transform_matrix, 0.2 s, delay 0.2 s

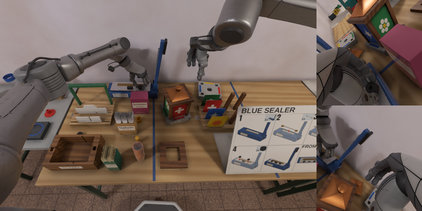R 584 -114 323, 0 0 -100, 98 19 0, 64, tips 12 11 134, 26 91 135, 7 91 136, -11 43 71. L 739 132 85, 1 0 -100, 8 100 0, 19, tips 16 -34 134, 26 -69 135, 7 -69 135, -11 -45 61. Base. Head 2 50. Camera 134 3 654, 63 3 -77, 4 -100 0
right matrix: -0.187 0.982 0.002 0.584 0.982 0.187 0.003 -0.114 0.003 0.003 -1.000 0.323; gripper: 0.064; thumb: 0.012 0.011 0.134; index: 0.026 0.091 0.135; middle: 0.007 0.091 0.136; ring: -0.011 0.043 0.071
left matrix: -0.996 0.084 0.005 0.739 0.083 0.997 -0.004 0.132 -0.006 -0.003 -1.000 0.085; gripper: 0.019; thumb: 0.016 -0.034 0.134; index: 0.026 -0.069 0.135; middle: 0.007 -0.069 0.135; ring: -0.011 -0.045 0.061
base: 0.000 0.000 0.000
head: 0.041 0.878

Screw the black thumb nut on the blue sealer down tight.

right matrix: -0.187 0.982 0.002 0.584 0.982 0.187 0.004 -0.115 0.003 0.003 -1.000 0.323; thumb: 0.012 0.010 0.134; ring: -0.011 0.043 0.070
left matrix: -0.977 0.215 -0.005 0.738 0.215 0.977 -0.005 0.131 0.004 -0.006 -1.000 0.085; gripper: 0.022; thumb: 0.016 -0.032 0.133; index: 0.026 -0.070 0.136; middle: 0.006 -0.071 0.136; ring: -0.011 -0.045 0.062
